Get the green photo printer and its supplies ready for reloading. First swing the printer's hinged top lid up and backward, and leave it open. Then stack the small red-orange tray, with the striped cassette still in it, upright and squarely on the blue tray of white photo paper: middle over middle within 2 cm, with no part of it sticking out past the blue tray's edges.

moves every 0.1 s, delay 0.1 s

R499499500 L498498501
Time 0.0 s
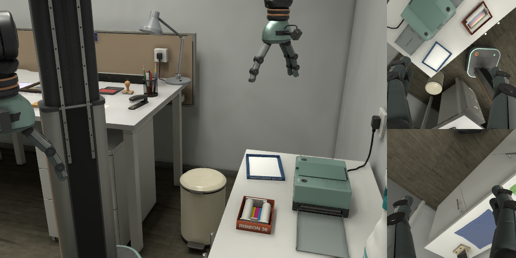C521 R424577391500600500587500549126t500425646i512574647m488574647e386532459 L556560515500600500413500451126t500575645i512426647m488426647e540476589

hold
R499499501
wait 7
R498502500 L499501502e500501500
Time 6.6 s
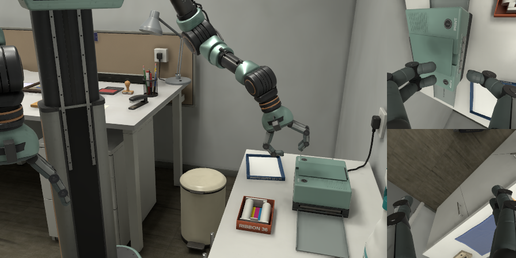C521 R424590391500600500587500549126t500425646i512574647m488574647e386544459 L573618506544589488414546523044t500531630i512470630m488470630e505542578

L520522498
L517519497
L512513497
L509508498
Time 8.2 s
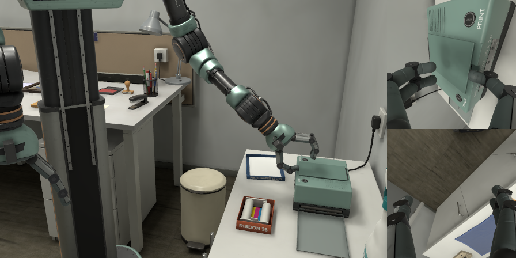C521 R424590391500600500587500549126t500425646i512574647m488574647e386544459 L584625505574564480438577517047t500534630i512470630m488470630e497548570

L500494500497500489500t500494499
L500494500497500489500
L500494499497500490500t500493498
L500495500498500492500
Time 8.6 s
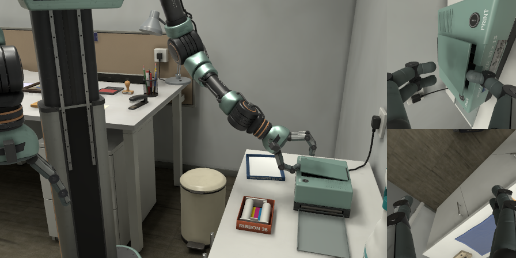C521 R424590390500600500587500549126t500425646i512574647m488574647e386544459 L584623505582552477450585514043t500530629i512470630m488470630e493550569

L501493499t500498500
L501492499
L503491500500500502500t500501501
L504491500501500504500t500501501
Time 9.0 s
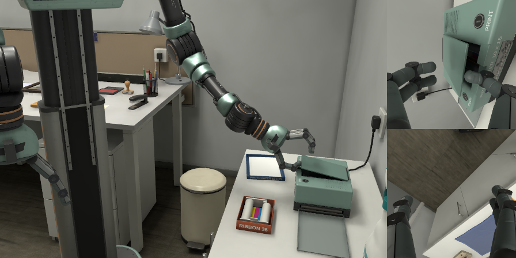C521 R424590391500600500587500549126t500425646i512574647m488574647e386544459 L584621504585548477454588513041t500528628i512470630m488470630e492550569

L503493499501500503500t500502501
hold
Lt500501502
Lt500501502
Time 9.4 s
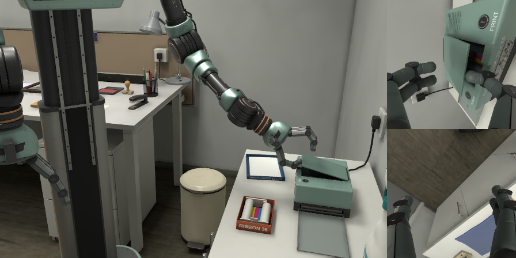C521 R424590391500600500587500549126t500425646i512574647m488574647e386544459 L584620504583551477451586514043t500530628i512470630m488470630e493549571

L501497500t500501502
L503489500500500501500t500501502
L505480499
L509473498500500501500
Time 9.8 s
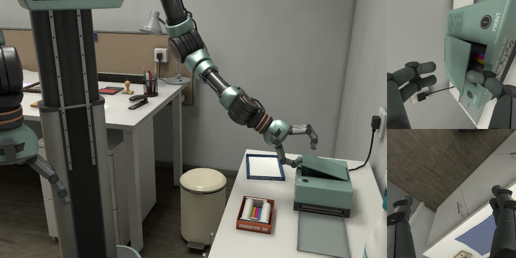C521 R424590390500600500587500549126t500425646i512574647m488574647e386544459 L584618504582552477450585514044t500531630i512470630m488470630e493549572

L513472497
L518471495
L522472494
L527474493
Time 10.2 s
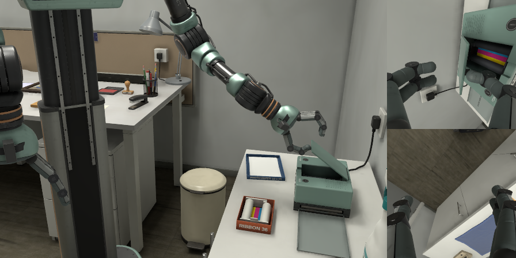C521 R424590391500600500587500549126t500425646i512574647m488574647e386544459 L590606503582553477449585514044t500531629i512470630m488470630e499546576

L532477492
L535481491t500503502
L537485491
L536488491
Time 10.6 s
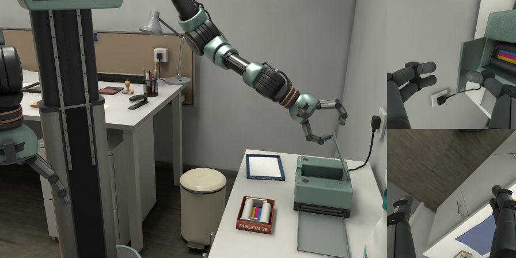C521 R424590390500600500587500549126t500425646i512574647m488574647e386544459 L603597499582553477449585514044t500531630i512470630m488470630e508542574

L532490492t500501500
L528493493
L523496494
L517498495t500500499
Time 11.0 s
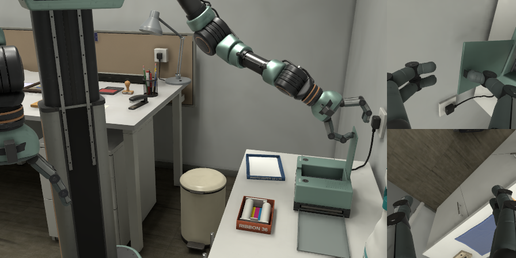C521 R424590391500600500587500549126t500425646i512574647m488574647e386544459 L616595495582553477449585514045t500532630i512470630m488470630e515540565

L511499497t500499499
L506499499
hold
Lt500498499
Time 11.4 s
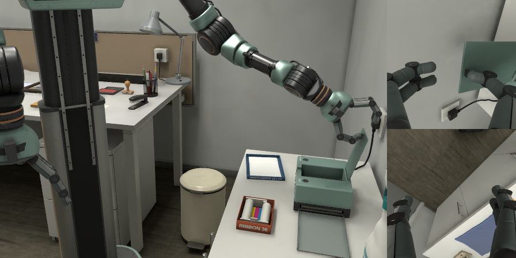C521 R424590391500600500587500549126t500425646i512574647m488574647e386544459 L621595494582553477449585514045t500532630i512470630m488470630e517539560

hold
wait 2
L498498500
L498497501t500498500
L498497501
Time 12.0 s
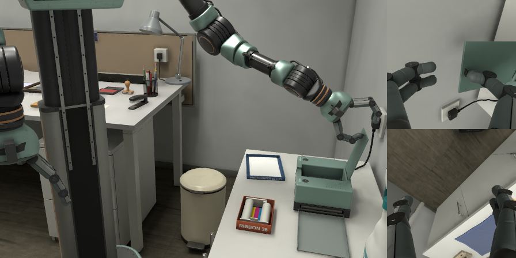C521 R424590391500600500587500549126t500425646i512574647m488574647e386544459 L621595494582553477449585514045t500532629i512470630m488470630e517539560

L498497501
hold
hold
L488499496501500502500t500505504i500492508m500492508
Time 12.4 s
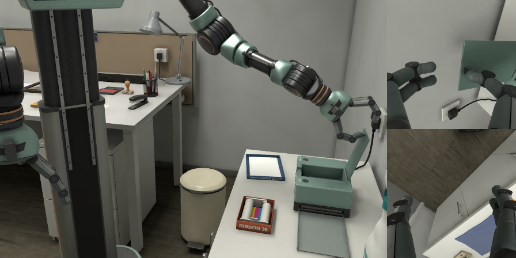C521 R424590391500600500587500549126t500425646i512574647m488574647e386544459 L620594494582553477449585514043t500530629i512470630m488470630e517539560

L476499492501499505500t500511512i500488515m500488515
L464502490502498508500t500525516i500482514m500482514
L458504489503498510500t500529512i500475509m500475509
L455509488504499512500t500526505i500477503m500477503
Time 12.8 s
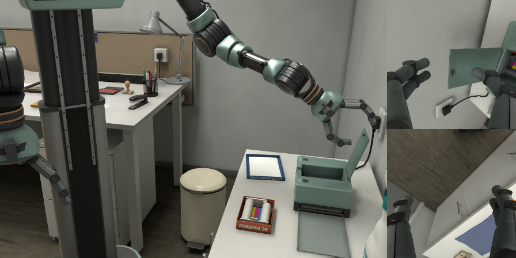C521 R424590391500600500587500549126t500425646i512574647m488574647e386544459 L610595491578560480442580515075t500547643i512454645m488454645e514541562

L454513488504499514500
L457516489504498515500
L458517488504499515500
L459518488504500516500
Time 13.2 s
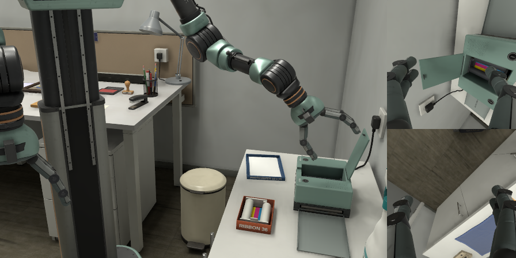C521 R424590391500600500587500549126t500425646i512574647m488574647e386544459 L592602486565575486427566518115t500567645i512435646m488435646e508545560

L460519489504500516500
L460520489504500517500
L461520489504500516500
L462520489503501516500
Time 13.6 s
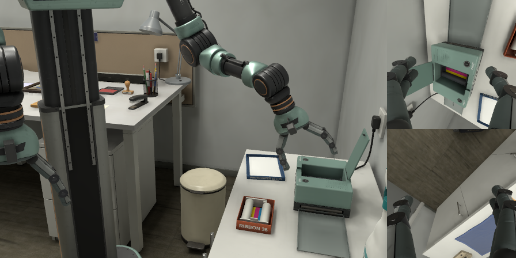C521 R424590391500600500587500549126t500425646i512574647m488574647e386544459 L575610482546588490414547522115t500567645i512435646m488435646e503548554

L461521489503501517500
L461520490504501517500
L461520490504501517500
L461520491503501517500
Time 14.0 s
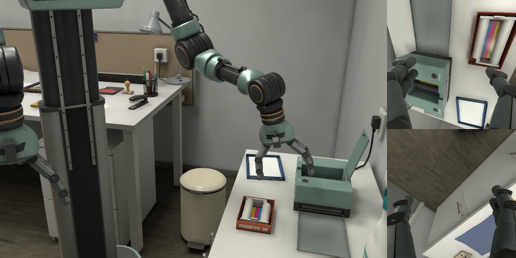C521 R424590391500600500587500549126t500425646i512574647m488574647e386544459 L559620477524597495406525525115t500567645i512435646m488435646e500549546

L462519492503500516500
L469514495503500513500
L477510496502500510500
L488505499501500505500
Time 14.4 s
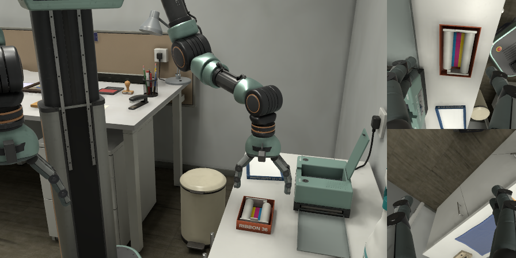C521 R424590390500600500587500549126t500425646i512574647m488574647e386544459 L544627474503600499403503526115t500567645i512435646m488435646e498549539

L495501500
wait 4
L500499501
hold
L500499501
L500499501
hold
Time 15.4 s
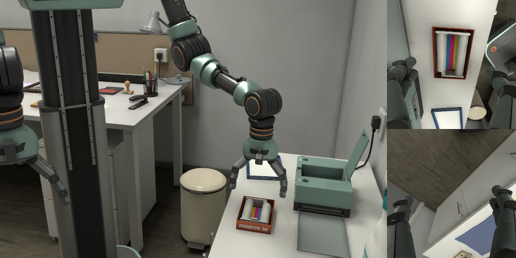C521 R424590390500600500587500549126t500425646i512574647m488574647e386544459 L542628474500600500403500526115t500567645i512435646m488435646e497549537

L500502501
L500516501500501500500
L500531501500502500500
L499536501
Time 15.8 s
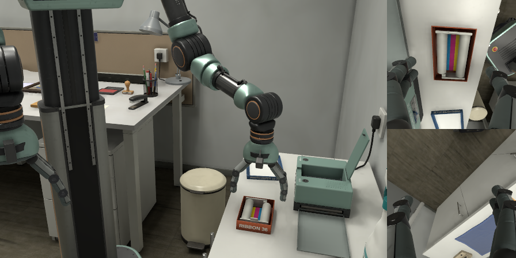C521 R424590391500600500587500549126t500425646i512574647m488574647e386544459 L543633474500600500404500527115t500567645i512435646m488435646e498548536

L500532501
L499523501
L499514501
L499506501
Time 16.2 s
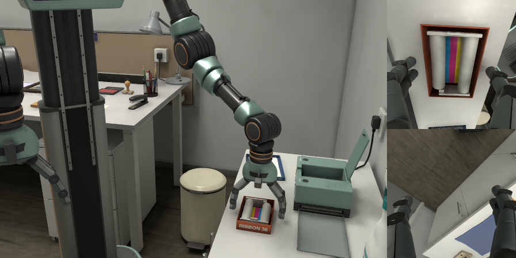C521 R424590390500600500587500549126t500425646i512574647m488574647e386544459 L543645474500600500404500527115t500567645i512435646m488435646e500545528

hold
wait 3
Lt500494500i500505500m500505500
Lt500493500i500506500m500506500
hold
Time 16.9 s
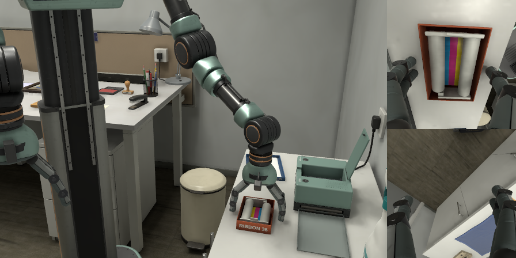C521 R424590390500600500587500549126t500425646i512574647m488574647e386544459 L543646474500600500404500528114t500566645i512435646m488435646e500545527

Li500506500m500506500
Li500506500m500506500
Lt500499500i500506500m500506500
Lt500498500i500506500m500506500
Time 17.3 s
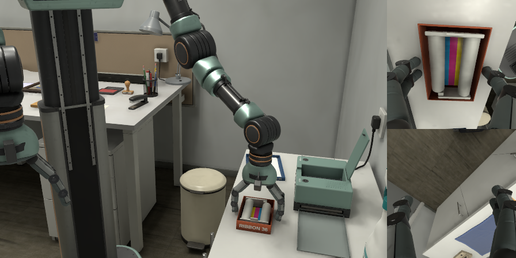C521 R424590390500600500587500549126t500425646i512574647m488574647e386544459 L543646474500600500404500528100t500560645i512443646m488443646e500545527

Lt500496500i500506500m500506500
Lt500496500i500506500m500506500
Lt500496500i500506500m500506500
Lt500496500i500506500m500506500
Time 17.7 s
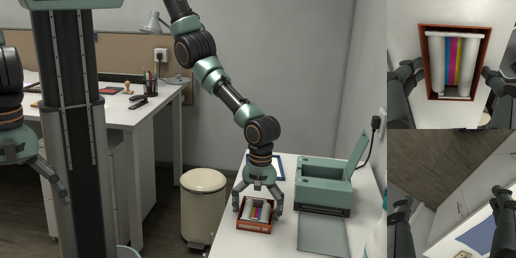C521 R424590390500600500587500549126t500425646i512574647m488574647e386544459 L543646474500600500404500528090t500557645i512450646m488450646e500545527

Lt500500501i500501500m500501500
Lt500496501i500503501m500503501
Lt500492501i500505501m500505501
L499497501t500489500i500507500m500507500
L500488504i500507500m500507500
L502477510500499500500t500489500i500509500m500509500
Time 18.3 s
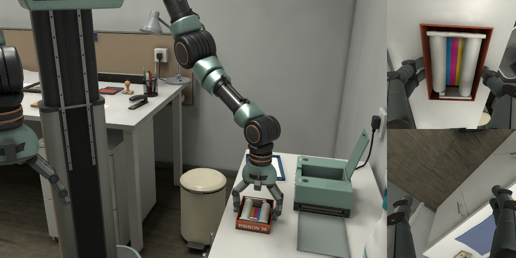C521 R424590390500600500587500549126t500425646i512574647m488574647e386544459 L543646474500600500404500528086t500555646i512452647m488452647e500545527

L505471523
L507471536500498501500
L510478545500497500500
L511486547499497500500
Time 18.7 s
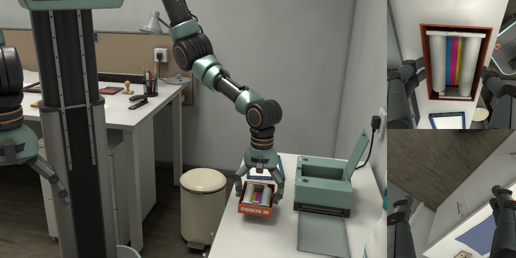C521 R424590390500600500587500549126t500425646i512574647m488574647e386544459 L545636483500600500403500526084t500554646i512453647m488453647e499549542

L512492549500497500500
L512495549500497500500
L512498550500497500500
L511500550500497500500
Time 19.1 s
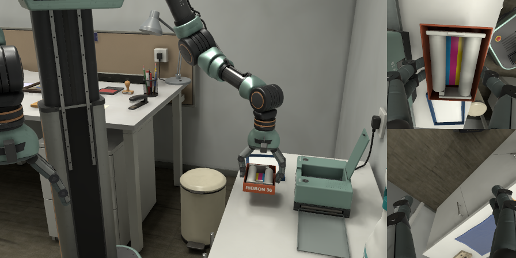C521 R424590391500600500587500549126t500425646i512574647m488574647e386544459 L550632503500600500402500522084t500554646i512453647m488453647e503547562

L512501550500497500500
L511502550500497500500
L512504551500497500500
L511505549500497500500
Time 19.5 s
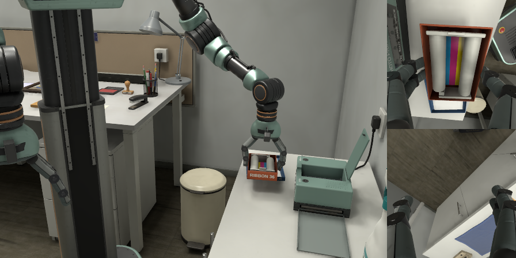C521 R424590391500600500587500549126t500425646i512574647m488574647e386544459 L555633523500600500402500517084t500554646i512453647m488453647e508540578

L511506550500497500500
L511506548500498500500
L509505539500498500500
L506504529
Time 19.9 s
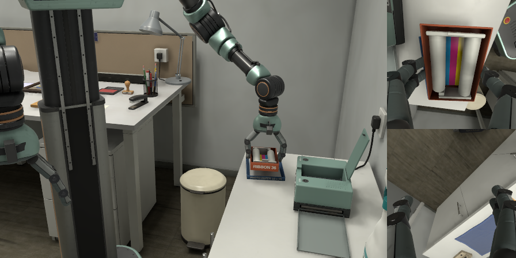C521 R424590391500600500587500549126t500425646i512574647m488574647e386544459 L560636543500600500401500514084t500554646i512453647m488453647e512533588

L502502515
hold
hold
hold
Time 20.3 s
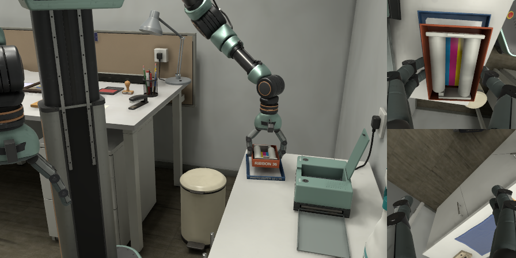C521 R424590391500600500587500549126t500425646i512574647m488574647e386544459 L562638551500600499401500512084t500554646i512453647m488453647e513531591

hold
hold
L498499500
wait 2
L498498500
hold
L499500502
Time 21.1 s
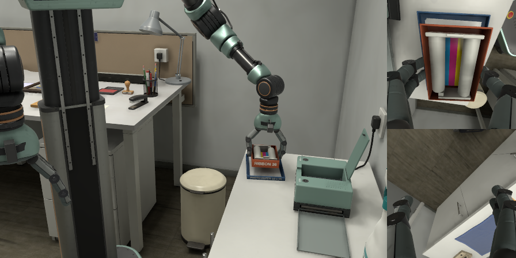C521 R424590391500600500587500549126t500425646i512574647m488574647e386544459 L562638551500600500401500512084t500554646i512453647m488453647e512531591

L501506508
L503513514500499500500
L502515512
L500512505
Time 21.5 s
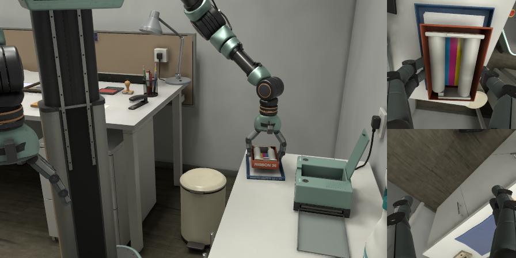C521 R424590391500600500587500549126t500425646i512574647m488574647e386544459 L563641554500600500401500512084t500554646i512453647m488453647e512532590

L499507500
L499504500
hold
hold
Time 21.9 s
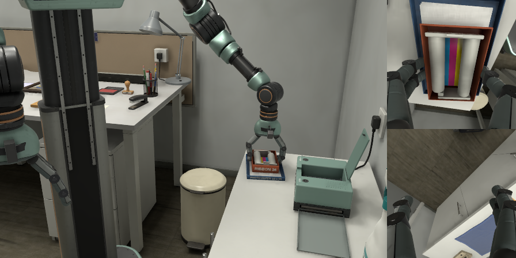C521 R424590391500600500587500549126t500425646i512574647m488574647e386544459 L563645555500600500401500512084t500554646i512453647m488453647e511534586

hold
Lt500495500i500504500m500504500
Lt500499500i500500501m500500501
Lt500501500i500498500m500498500
Lt500502500i500497500m500497500
Lt500504500i500497500m500497500
Lt500507500i500491500m500491500
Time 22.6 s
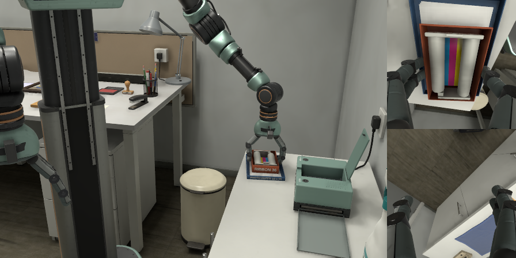C521 R424590391500600500587500549126t500425646i512574647m488574647e386544459 L563645555500600500401500512089t500556645i512450647m488450647e511534586

L499499500t500508500i500489500m500488500
Lt500505500
Li500495499
hold
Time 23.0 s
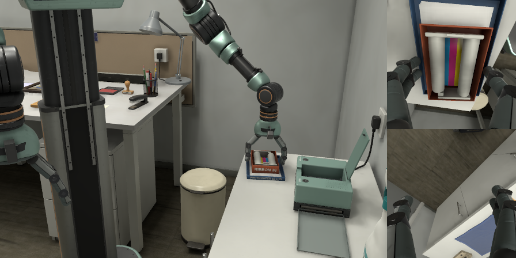C521 R424590391500600500587500549126t500425646i512574647m488574647e386544459 L563645555500600500401500512104t500563645i512442647m488441647e511535586

Lt500499500
Li500499500
L499493500
L499484500
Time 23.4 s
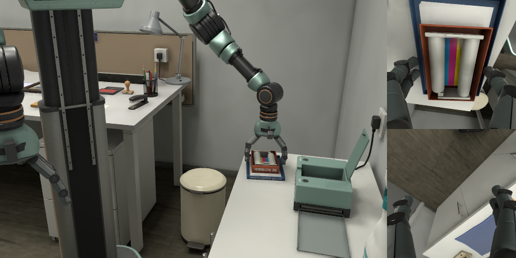C521 R424590391500600500587500549126t500425646i512574647m488574647e386544459 L563645555500600500401500512108t500563645i512438646m488438647e511535586

L500472501
L499460502
L497453501
L493450500
